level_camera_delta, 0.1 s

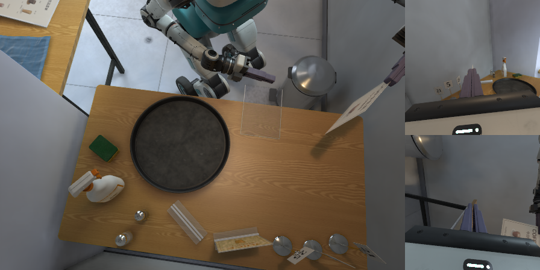R 273 948 486, 96 21 -21, 21 -98 -4, 4. L 462 578 296, -70 0 -71, -71 0 70, 0. Camera 978, 0 97 26, 100 0 0

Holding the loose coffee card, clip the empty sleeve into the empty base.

R500514500498500488526 L500501500500500500500
